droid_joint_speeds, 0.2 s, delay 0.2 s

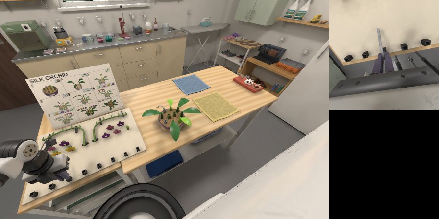R joints -99 95 96 120 88 83 -21, 561 268 55, -2 1 -100, 0 -100 -1, 7. Torso joints 664. Base. Camera 242 -36 607, 62 -31 -72, -45 -89 0

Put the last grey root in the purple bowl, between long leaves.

[0.15, 0.07, -0.19, 0.19, -0.15, 0.12, -0.03, 1.00, 0.003, 0.000, 0.000, 0.00]
